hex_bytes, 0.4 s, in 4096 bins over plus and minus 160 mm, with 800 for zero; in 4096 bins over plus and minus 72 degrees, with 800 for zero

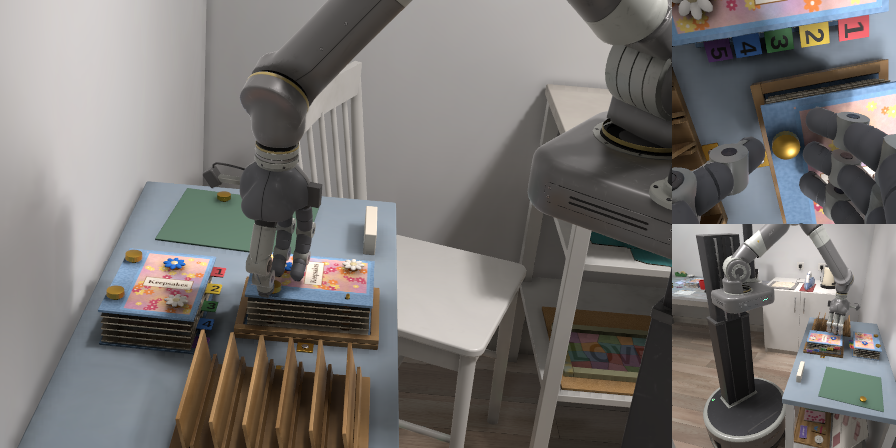R -35 765 1358, 1 100 5, 27 -5 96, 31, tips 0 -28 176, 30 26 178, 0 26 178, -30 25 178. Base. Camera 866, 3 45 89, 100 -7 0

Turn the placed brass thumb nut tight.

7E28047FD80883A29CCC2800800800800800800800800800800800800800800800
